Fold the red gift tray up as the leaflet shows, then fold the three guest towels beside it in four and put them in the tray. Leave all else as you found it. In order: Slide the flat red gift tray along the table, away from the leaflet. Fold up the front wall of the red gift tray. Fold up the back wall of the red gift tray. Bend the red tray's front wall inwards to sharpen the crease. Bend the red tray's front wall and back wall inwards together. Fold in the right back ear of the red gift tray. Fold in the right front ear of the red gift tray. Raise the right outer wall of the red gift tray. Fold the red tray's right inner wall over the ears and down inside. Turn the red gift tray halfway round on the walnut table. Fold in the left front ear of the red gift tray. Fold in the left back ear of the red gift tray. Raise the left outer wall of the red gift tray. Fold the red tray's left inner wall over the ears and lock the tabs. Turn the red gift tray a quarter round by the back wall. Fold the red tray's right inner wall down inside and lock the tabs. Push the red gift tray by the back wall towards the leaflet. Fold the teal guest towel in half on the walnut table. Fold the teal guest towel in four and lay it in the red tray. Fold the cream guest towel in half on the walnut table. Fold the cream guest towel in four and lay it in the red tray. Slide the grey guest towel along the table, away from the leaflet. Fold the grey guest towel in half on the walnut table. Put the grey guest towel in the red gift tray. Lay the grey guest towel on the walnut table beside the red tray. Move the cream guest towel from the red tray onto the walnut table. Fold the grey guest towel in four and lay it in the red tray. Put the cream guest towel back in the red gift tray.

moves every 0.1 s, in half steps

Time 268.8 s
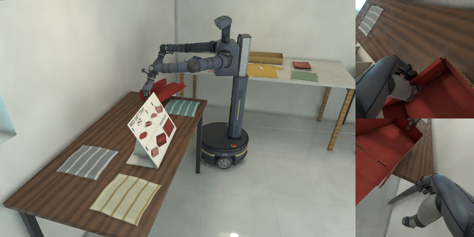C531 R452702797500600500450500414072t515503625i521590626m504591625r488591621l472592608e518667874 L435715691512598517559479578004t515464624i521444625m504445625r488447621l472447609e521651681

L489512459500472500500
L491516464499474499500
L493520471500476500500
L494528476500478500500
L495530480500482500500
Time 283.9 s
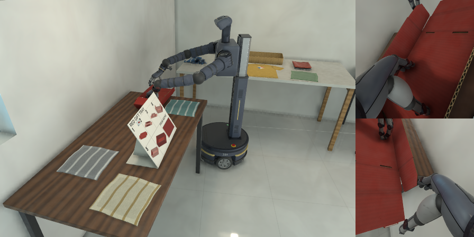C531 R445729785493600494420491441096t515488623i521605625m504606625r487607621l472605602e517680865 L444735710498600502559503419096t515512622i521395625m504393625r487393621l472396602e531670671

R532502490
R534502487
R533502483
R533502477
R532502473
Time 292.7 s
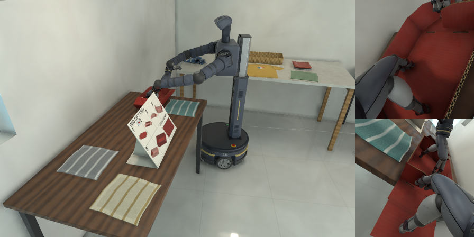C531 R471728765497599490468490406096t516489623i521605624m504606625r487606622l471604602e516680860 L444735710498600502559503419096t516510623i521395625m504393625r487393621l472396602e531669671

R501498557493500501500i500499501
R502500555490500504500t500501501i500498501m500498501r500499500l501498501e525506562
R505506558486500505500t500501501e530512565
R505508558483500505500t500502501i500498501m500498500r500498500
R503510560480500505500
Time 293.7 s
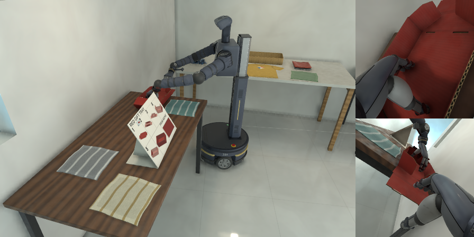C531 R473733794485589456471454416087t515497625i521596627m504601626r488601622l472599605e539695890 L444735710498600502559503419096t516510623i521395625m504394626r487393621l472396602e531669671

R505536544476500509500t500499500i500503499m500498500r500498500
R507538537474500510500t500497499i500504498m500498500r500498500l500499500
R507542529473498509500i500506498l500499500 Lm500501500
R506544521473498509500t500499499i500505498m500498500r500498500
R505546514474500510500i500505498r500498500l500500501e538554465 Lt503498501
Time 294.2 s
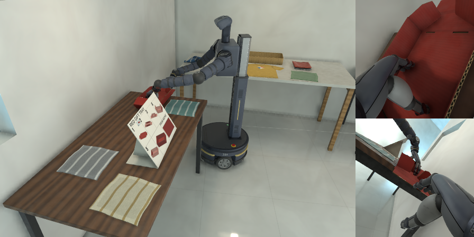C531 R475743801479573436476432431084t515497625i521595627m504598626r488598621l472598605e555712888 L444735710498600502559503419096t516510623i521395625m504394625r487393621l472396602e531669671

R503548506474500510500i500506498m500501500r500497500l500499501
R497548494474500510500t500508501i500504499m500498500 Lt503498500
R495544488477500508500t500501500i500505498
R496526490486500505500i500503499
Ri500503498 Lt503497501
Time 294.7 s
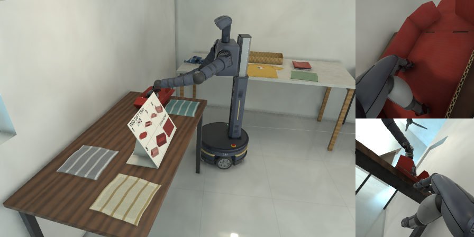C531 R474752800474558423481419445081t515499625i520595627m504596626r488596621l473597606e559722875 L444735710498600502559503419096t516510622i521395625m504393625r487393621l472396602e531669671

hold
hold
R494512484491500503500t500501500i501500498m500499500r500499500l500499501
R487524468481500506500t500506501i500505499
R485520457477500508500t500514501i500501500m500496500r500499500l500499501
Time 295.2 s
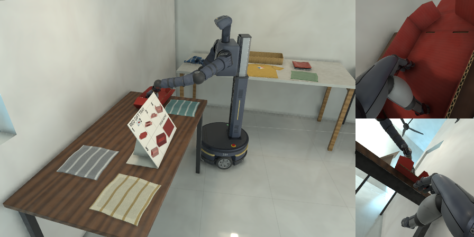C531 R473755796472550418484414452080t515501625i521598626m504595626r488595621l473596607e557725869 L444735710498600502559503419096t516510623i521395625m504394625r487393621l472396602e531669671

R485508457479500506500t500502500i500500499m500497500r500497500l500499501
R485498457480500508500i500496499l500498501
R485490457481500506500t500496499i500503499l500498501
R483480458483500505500t500508500i500500501m500497500r500499500
R486474461486500505500t501514500i500497502m500495500r500498500l500498501
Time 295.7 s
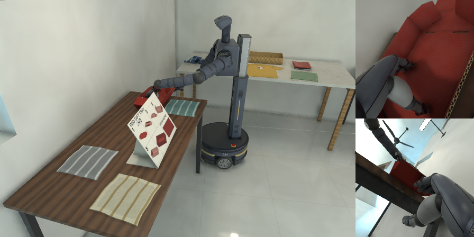C531 R469752784470533410489406469071t515508625i521597626m504590626r488592621l473594608e551725853 L444735710498600502559503419096t516510623i521395625m504394625r487393621l472396602e531669671

R486470464486502505500t501519499i500490501m500494499
R488468467486500505500i500491500m500495499r500498500
R488466467487500504500t499488500i500497498m500503500
R488462470490500504500t499484500i500500498m500504500r500498500l500499501
R488462470490500504500m500505501 Lm500501501
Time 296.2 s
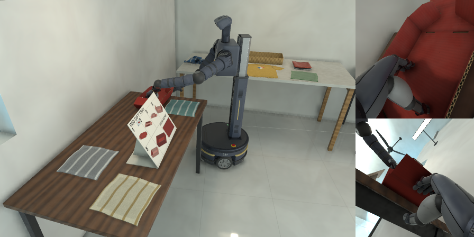C531 R466742776468521407493402481065t515508625i521588626m504587625r488589621l473591608e547724845 L444735710498600502559503419096t516510623i521395625m504394625r487393621l472396602e531669671

R488462470490500504500t500496499i500499499m500502500r500498500l500498501
R490462471490500504500
R490462471490500504500r500498500l500498501
R490460471491500503500t500501500i500499500m500499500
R488460473493500501500t500502500i500499500r500498500l500498500
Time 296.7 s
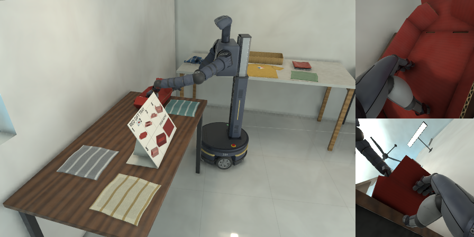C531 R463731768468511406496401490064t515506624i521585625m504586625r488587621l473589609e545723839 L444735710498600502559503419096t516510623i521395625m504394626r487393621l472396602e531669671

R490460474496500501500i500499500m500499500e493496496
R490460471496500501500l499500500e490494501
R490462471e492494500 Lm500501500
R488462470i501502500e490492498
R487466466i501502501e485488495
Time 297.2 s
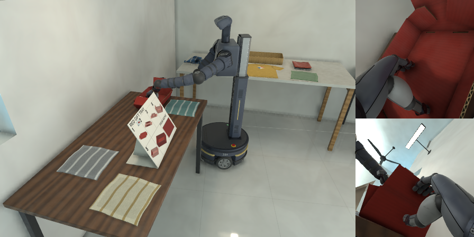C531 R461720761468508406497400492062t515508624i521585625m504585625r488586621l472589609e543721838 L444735710498600502559503419096t516510623i521395625m504394625r487393621l472396602e531669671

R486470461i501502501m500500501e480484494
R485476457506500497500e479482495
R484480460511500498500e479482501
R490488474m500501500e490488501
Ri499499500m500502500e497496503
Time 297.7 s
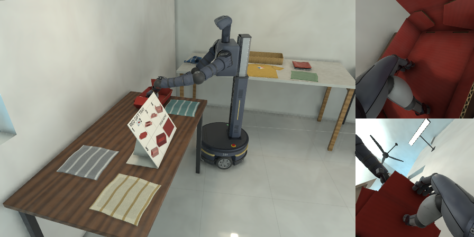C531 R458715752468513406496401487063t515508624i522586626m504584625r488586621l472588609e538717837 L444735710498600502559503419096t516510623i521395625m504394625r487393621l472396602e531669671

hold
Rm500502500
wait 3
Rt500501501
hold
Lm499500500
Ri500502499
Rt500508500i500498500m500498500
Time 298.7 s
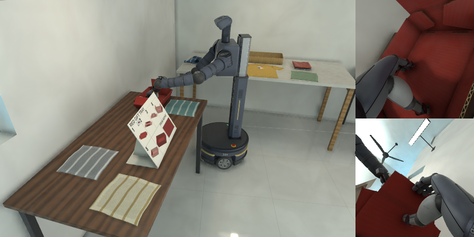C531 R458715752468513406496401487063t515508625i521586626m504586625r488586621l472588609e538717837 L444735710498600502559503419096t516510623i521395625m504394625r487393621l472396602e531669671

Rt501516499i500493500m500495500
Rt501524497i500489500m500493499
Rt501518497m500496499
R499502496500500500500t500507499i500497500 Lm501500500
Rt500495501i500502500m500502501
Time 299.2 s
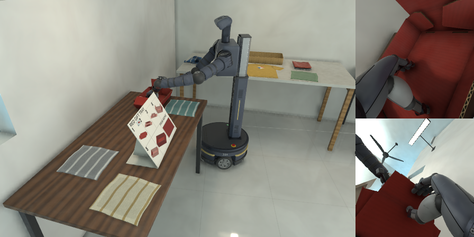C531 R458715752468514406496401487036t516527623i521576626m504580624r488586621l472588609e538717837 L444735710498600502559503419096t516510623i521395625m504394625r487393621l472396602e531669671

Rt500491502i500504500m500503501
Rt499489502i500505500
Rt499489501i500505500m500502500
Rt499491500m500502500
Rt500493500i500502500
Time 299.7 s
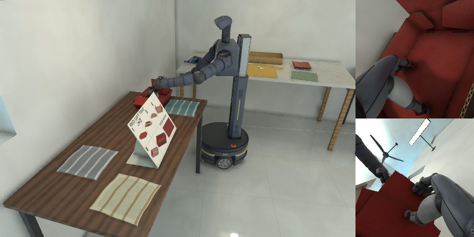C531 R458715752468514406496401487052t515516624i521582626m504583625r488586621l472588609e538717837 L444735710498600502559502419096t516510623i521395625m504394625r487393621l472396602e531669671

Rt500495500i500502500
Rt500496500
Rm500502500 Lm500500501
hold
Rt500498500
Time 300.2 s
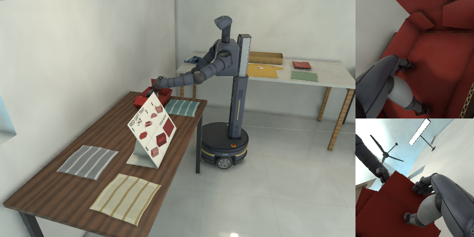C531 R458715752468514406496401487058t515511624i521584626m504584625r488586621l472588609e538717837 L444735710498600502559503419096t516510623i521395625m504394626r487393621l472396602e531669671

hold
hold
hold
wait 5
R497498494507500496500 Lm500500499
R496496493516500494500
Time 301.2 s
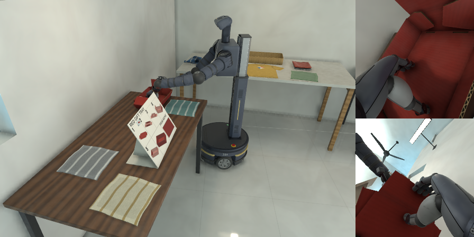C531 R458715752468518407494402483059t515510624i521584626m504585625r488586621l472588609e538717838 L444735710498600502559503419096t516510623i521395625m504394625r487393621l472396602e531670671

R496496493519500494500e501500518
R496498493517500495500e501498513
R497498491516500494500t500498500i500501500e497496514
R496498490519500494500m500501501e492494518
R496500490519500494500e489492518 Lm501501501
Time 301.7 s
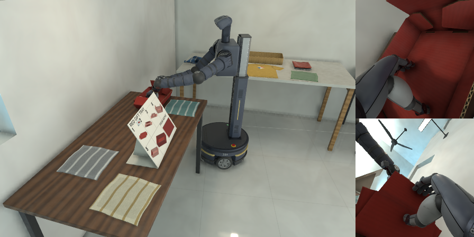C531 R457715750470534411489406468061t515509624i521585626m504584625r488586621l472588609e537716843 L444735710498600501559502419096t516510623i521395625m504394625r487393621l472396602e531669671

R496502493519500494500m500502501e489488518
R496502493519500494500
R495500491519500494500
R496502490519500494500
R497502491519500494500
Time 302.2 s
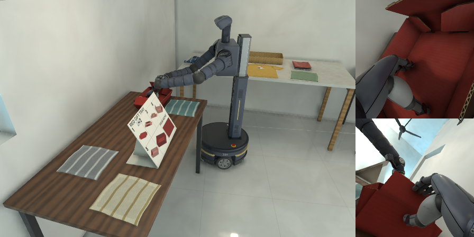C531 R457715748472550418484413453062t515508624i521585626m504586625r488586621l472588609e533712848 L444735710498600502559503419096t516510623i521395625m504394625r487393621l472396602e531669671

R497502491517500492500
R495504491517500492500
R495504491519498494500 Lm500501501
R496504493519500494500m500499500
R497504491519500494500
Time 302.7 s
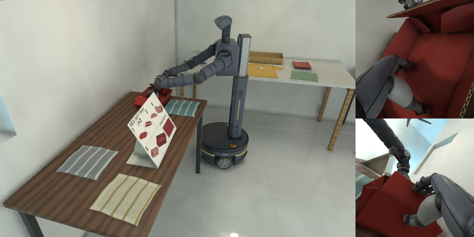C531 R456716747475564427479423440063t515508624i521585626m504587625r488586621l472588609e526703853 L444735710498600502559503419096t516510623i521395625m504394626r487393621l472396602e531669671

R496504490519500494500
R496504490519500494500 Lm500501500
R496506493519500494500t500501500r500499500l500499500
R496506493519498494500t501505500i500498500
R496508493519498494500t501510500i500496500m500497500l500499500
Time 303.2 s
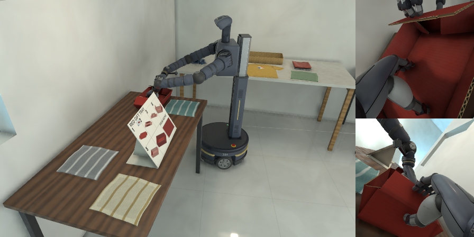C531 R456717746479576439476435428060t515511624i521585626m504587625r488585621l472587609e519690855 L444735710498600502559503419096t516510623i521395625m504394625r487393621l472396602e531669671

R496506496512500495500t501513499i500494500m500496500e482460498
Rt500496500i500500499m500497500
hold
R499508499t499491500i500501500
Rm500496500
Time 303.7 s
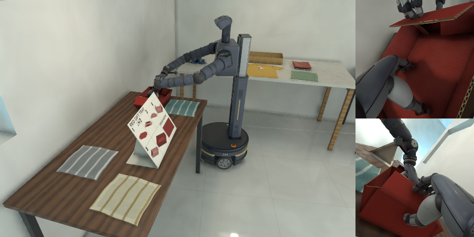C531 R456717746480578441475437426061t515509624i521584625m504587625r488585621l472587609e517685855 L444735710498600502559503419096t516510623i521395625m504394625r487393621l472396602e531669671

Rt500499500
Rm501495501 Lm500501500
hold
R499506499
Rm500494500
hold
hold
Rm500493499 Lm501501500
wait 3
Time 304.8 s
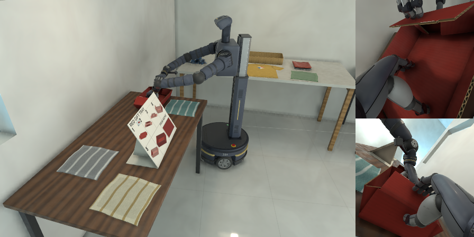C531 R456717746480578441475438426060t515509624i521584625m504584625r488585621l472587609e517685855 L444735710498600502559502419096t516510623i521395625m504394625r487393621l472396602e531669671

hold
hold
hold
hold
Lm500501501
hold
Rm501496501
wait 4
Rm500497500
hold
hold
hold
Rm500498499
hold
Lm499500500
hold
L501500499
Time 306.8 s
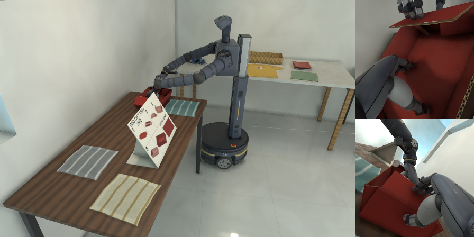C531 R456717746480578441475438426061t515509624i521584625m504584625r488585621l472587609e517685855 L444735710498600502559503419096t516510623i521395625m504394625r487393621l472396602e531669671

R500506500m500498501 L501482499
R500504503 L496466498507496504500
L493462498515490510500t498503500m501500500
R500504503m499497500 L487464498518486513500t497504500
R500504503 L480466499516484515500t497504500
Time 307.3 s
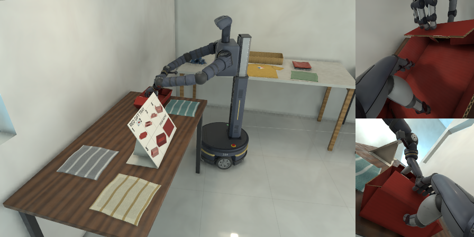C531 R456717746480578441475438426061t515509624i521584625m504586626r488585621l472587609e517685855 L442726710490599511564515425096t516511623i521395625m504394625r487393621l472396602e535668667

L473464503516484515500
Rm500496500 L470464506516484515500
L464470506515482513500
L462480506512480513500e497500503
L454490510511480512500e488500511
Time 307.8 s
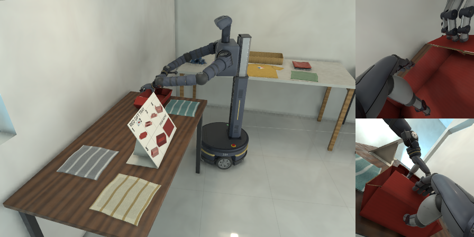C531 R456717747480578441475438426061t515509624i521584625m504585626r488585621l472587609e517685856 L432719712475594521572533439096t516512623i521395625m504394625r487393621l472396602e536669666

L451500512510480510500
L461524511504484507500
L476546509500490503500
L490550504500494500500
Rm501496499 L497540500
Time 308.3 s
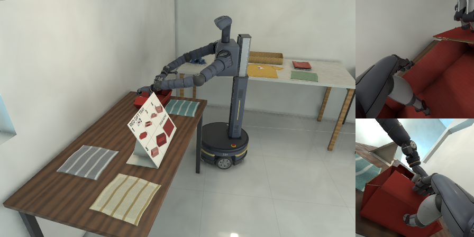C531 R456717747480578441475438426061t515509624i521584625m504585626r488585621l472587609e517685856 L425727714469593521577537448096t516512623i521395625m504394625r487393621l472396602e532673671

L501528499
L501522499
Rm500497500 L501518499
Li500503501
Li499504502
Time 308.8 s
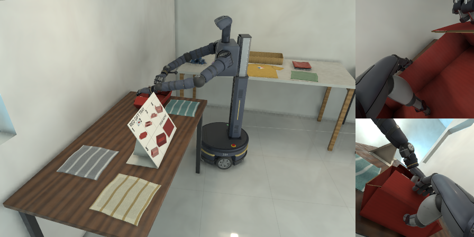C531 R456717747480578441475438426060t515509624i521584625m504584625r488585621l472587609e517685856 L425728714468592522577539449096t515512623i521391623m504394625r487393621l472396602e532676672

Li499505502
Rm500498501 Lt500499500m500502500r500502500l500501501
L501512499t500498501i500508503r500503500
L506510497499502499500t500496501i500506502r500502500
Rm500498500 L507510496t500494502r500505500l500503502
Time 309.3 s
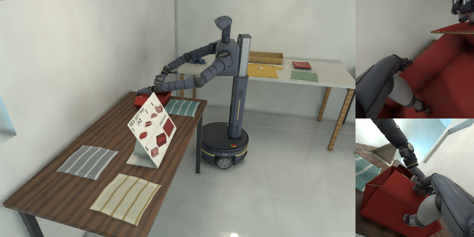C531 R456717747480578441475438426060t515509624i521584625m504584626r488585621l472587609e517685856 L425728714467592522576540449096t516509624i520391623m504395625r487396622l472397603e533676672

Rm500498500 L509514495499500499500t500489502i500508503m500501500
L509516492500500500500
L509516492
L509514492500502500500
Rm499500500 L509510495501502501500t499498500i501506502m500502500r500501500l500501501
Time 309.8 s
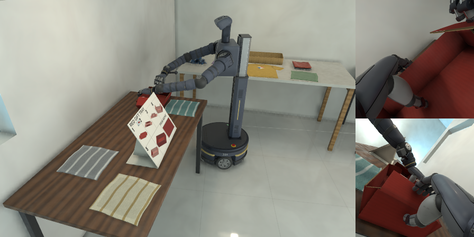C531 R456717747480578441475438426060t515509624i521584625m505583625r488585621l472587609e517685856 L426729713465591524575542450089t516499626i520393624m504396625r487400621l472400605e535678670

L509510495t500497500i501507502
L509510495500500500500t500496500m500502500
L507510496t500496501i500508503
Rm500501500 L507510496500502500500t500493500i500510503m500504500r500503500l500501500
Rm500501501 L507510496500502500500t500493500i500511503m500505500
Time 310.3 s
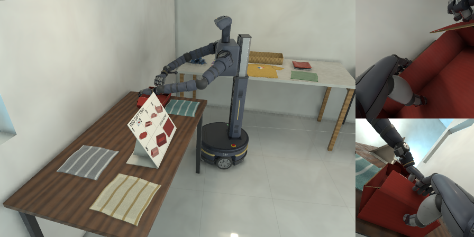C531 R456717747480578441475438426060t515509624i521584625m504584625r488585621l472587609e517685856 L428729712464590525575544450079t515492626i520396625m504400625r487402621l473404607e537679669

L507512496t500493499i501512503r500503500
Lt500493499i501512502m500504500r500503500l499499500
Lt500492499i501511501m500505500r500504500l499500500
Rm499501500 Lt500490499i500513501m500507500r500506500l500502501
Lt500513499i501506499m500505500r500504500l500502501
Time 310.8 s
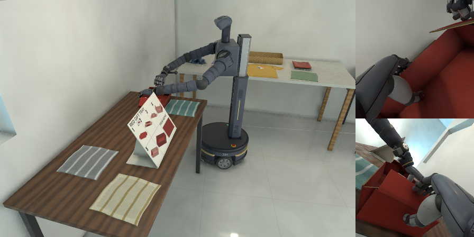C531 R456717747480578441475438426060t515509624i521584625m504584625r488585621l472587609e517685856 L428730712463590525575544451057t515480625i520407626m504409625r488408621l472407608e537680669

Li501505499
Li501504499
Lt500505500i501506500r500501500l500501500
Rm500501501 L503498503t500505500i501502501m500498500r500498500l500498499
L504488507499504499500t500503500i501504501m500501500r500501500l501500500
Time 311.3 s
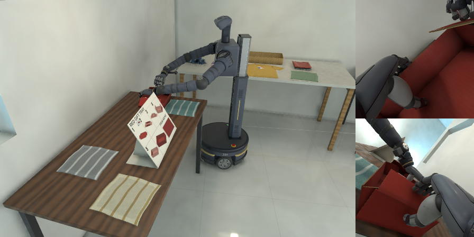C531 R456717747480578441475438426061t515509624i521584625m504584625r488585621l472587609e517685856 L428729712464590525575544450073t515497625i521409625m504409625r488409621l472407608e537679669

L504484510497506497500t500506500i501498501m500495500r500495500l500496499
L503484509496506498500t500501500i501500500m500499500r500499500l500499500
L501490504497506497500t500505500i501493500m500494500r500494500l500496498
L501494501496508496500t500501500i500496500m500499500r500499500l500498499
L501496501496508496500t500505500i499493500m500494500r500494500l500495498e490486504
